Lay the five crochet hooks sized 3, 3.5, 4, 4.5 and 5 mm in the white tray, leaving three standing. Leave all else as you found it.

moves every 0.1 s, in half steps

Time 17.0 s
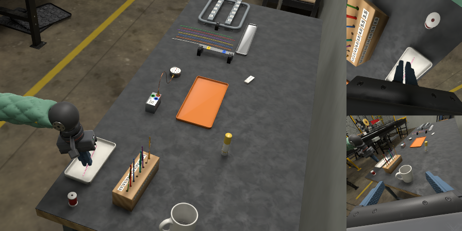C541 R540716379479538590598505520110e485745235 L451749468527596502404527497007e312697481

L530462467455466483500e499564447
L534464466452466482500e505566445
L537466467452464482500e509570439
L537470467454464481500
L539468466454466481500
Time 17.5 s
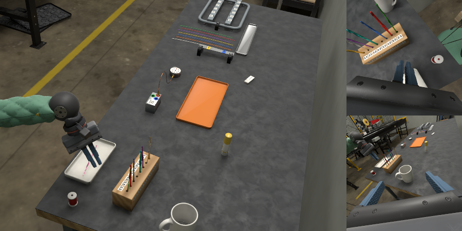C541 R540716379479538590598506520110e485745235 L461741460547584473417531453007e312714464

L538466464452464482500
L539466466452464482500
L539466468454466481500
L538466471454466481500
L536466471455466483500
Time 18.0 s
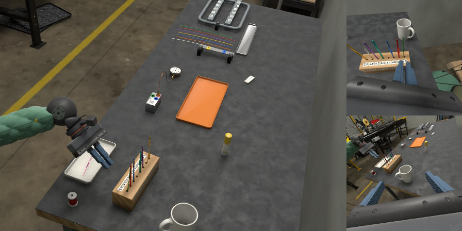C541 R540716379479538590598506520110e485745235 L472732452570559460443513419007e317732443

L531470475459468483500
L525476480469474486500e528548421
L518482485477482490500e524534444
L510486492487490494500e518520468
L503492497495496498500e512508487
